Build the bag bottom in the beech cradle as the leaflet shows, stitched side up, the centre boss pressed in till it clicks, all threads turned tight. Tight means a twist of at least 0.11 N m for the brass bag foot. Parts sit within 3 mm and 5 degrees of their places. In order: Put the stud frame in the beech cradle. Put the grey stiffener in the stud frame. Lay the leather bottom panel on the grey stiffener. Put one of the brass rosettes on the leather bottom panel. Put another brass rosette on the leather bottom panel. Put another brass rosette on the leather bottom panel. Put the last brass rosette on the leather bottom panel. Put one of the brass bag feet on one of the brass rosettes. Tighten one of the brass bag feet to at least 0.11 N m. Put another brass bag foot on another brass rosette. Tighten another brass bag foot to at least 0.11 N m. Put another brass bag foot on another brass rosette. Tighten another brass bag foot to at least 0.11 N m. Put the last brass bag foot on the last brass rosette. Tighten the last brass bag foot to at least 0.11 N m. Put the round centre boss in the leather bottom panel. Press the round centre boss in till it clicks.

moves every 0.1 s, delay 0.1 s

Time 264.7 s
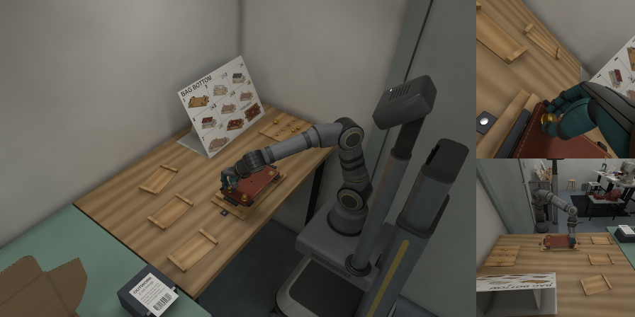C541 R494740486500600500433500574014t512526605i520553606m505553606e589681489

R500500500500519500500t502518493i498490496m499490495
R500500501500530500500t501515495i499492498m499490496
R501499501500540500500t501513496i499494498
R501499501500545500500t503515495i499494498m499489496
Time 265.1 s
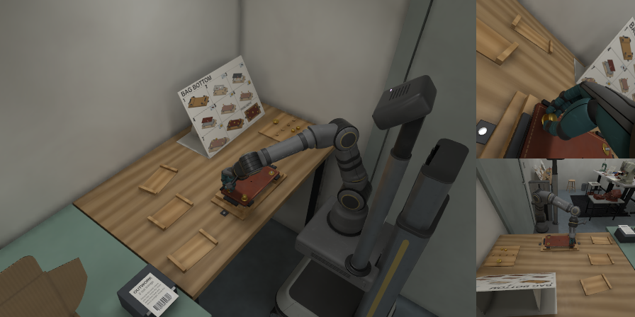C541 R494741485500600499444501583010t512529604i520550605m505553606e584682490

R501500501500546500500t504517493i498494497m499488494
R501500501500546499500t505519492i498493497m499486493
R501500501500545499500t506515494i499495498m500488494
R502500501500545499500t507513496i499496499m500489495
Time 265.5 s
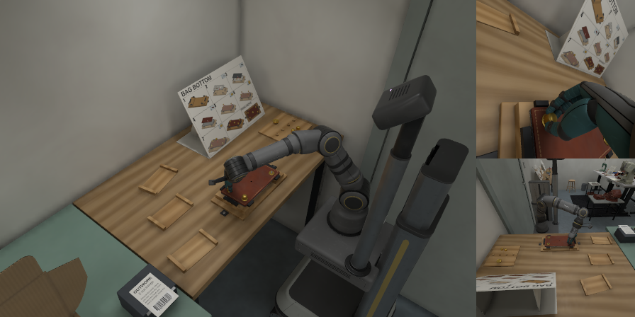C541 R494740486500600499496501600009t508530603i520548604m505553606e571689489

R503500500500537500500t509515495i499496499m500487494
R503499500500524500500t510517494i498495498m499486493
Rt511518493i498494498m499485493
R502499500500504500500t512518493
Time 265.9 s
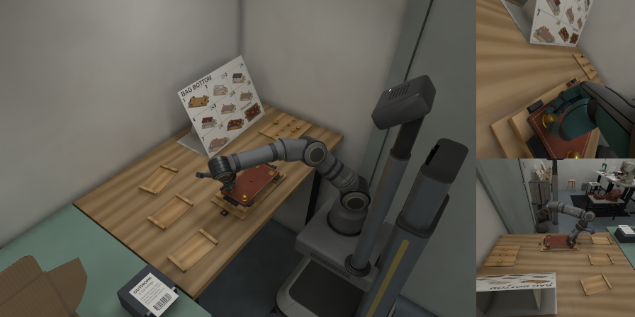C541 R494741486500600500538500592009t506530603i521549605m506554606e561697486

R500499501i497489496m500493497
hold
Ri497487495m500496498
Rt506513495i498490496m500497498
R499499501500498500500t502505499i499496499m500499500
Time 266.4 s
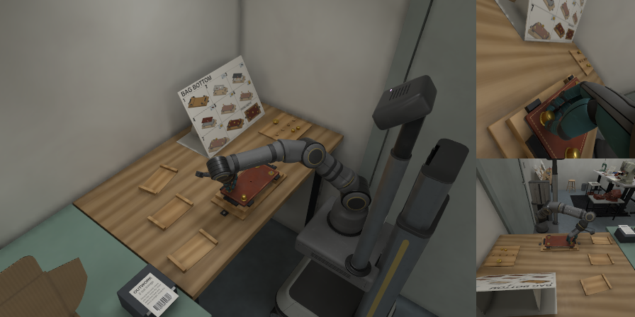C541 R494740486500600500541500591006t510531603i521552606m505547603e560698485

R499499502500495500500t500499500i500501500m500501500
R499499502500489500500t500499500i500501500m500501500e506494506
R499499502499481500500t501498500i500502500m500502500
R499499502499467500500t501498500i500502500m500502500
